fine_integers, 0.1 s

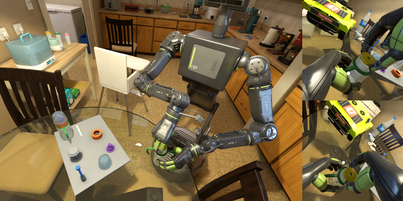R 506 39 133, 2 -3 -100, 100 4 2, 38, tips 16 18 125, 24 71 125, 6 71 125, -10 43 56, -22 41 51. L 503 46 59, 23 -88 -42, -97 -26 0, 53, tips 16 -13 124, 21 -81 125, 5 -81 125, -12 -78 122, -28 -76 109. Base. Camera 855 182 693, -65 -42 -64, -60 80 8
50607,3889,13273,21462,22396,-158,3844,1555,1785,12457,2380,7123,12532,564,7135,12510,-1000,4295,5576,-2179,4147,5112,50326,4561,5940,17505,-13481,11193,5316,1571,-1277,12435,2108,-8091,12523,478,-8095,12520,-1242,-7790,12153,-2765,-7632,10931,0,0,0

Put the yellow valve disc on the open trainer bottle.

50649,3883,13062,21466,22395,-158,2321,1616,2739,12345,2343,6725,12446,571,6665,12353,-1013,4324,5553,-2112,4067,5201,50335,4587,5884,17517,-13485,11183,3819,1500,-3879,11936,2040,-6642,12324,460,-7344,12334,-1211,-7577,12126,-2757,-7657,10931,1,0,0
